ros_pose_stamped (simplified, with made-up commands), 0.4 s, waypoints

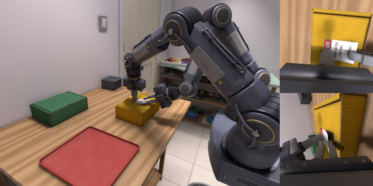R 504 -5 874, 88 0 -47, -47 0 -88, 12. L 578 -3 869, 6 -21 -98, -100 0 -6, 0. Base. Camera 190 683 1226, 43 -82 -38, -88 -48 4
right_pose: {position: {x: 0.5041, y: -0.0051, z: 0.8745}, orientation: {x: -0.607, y: 0.607, z: -0.364, w: 0.362}}
right_gripper: {position: 0.0123}
left_pose: {position: {x: 0.5775, y: -0.0031, z: 0.8689}, orientation: {x: 0.700, y: -0.706, z: 0.094, w: 0.053}}
left_gripper: {position: 0.0000}
base: {forward: 0.0000, left: 0.0000, turn_left: 0.000}

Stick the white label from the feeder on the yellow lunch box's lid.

right_pose: {position: {x: 0.4534, y: -0.0258, z: 0.8944}, orientation: {x: -0.629, y: 0.603, z: -0.356, w: 0.339}}
left_pose: {position: {x: 0.5771, y: -0.0022, z: 0.8671}, orientation: {x: 0.700, y: -0.706, z: 0.093, w: 0.054}}
left_gripper: {position: 0.0004}
base: {forward: 0.0002, left: 0.0000, turn_left: 0.000}
